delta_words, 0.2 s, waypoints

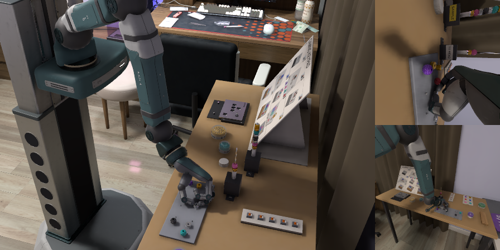R 34 819 757, -3 71 -70, 100 0 -5, 3, tips 17 33 107, 18 58 109, 7 43 74. Camera 828, 1 58 81, 100 -1 0

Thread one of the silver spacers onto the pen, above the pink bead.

R down 1 tipaway 0 close 3t500502498i500498498m500500495
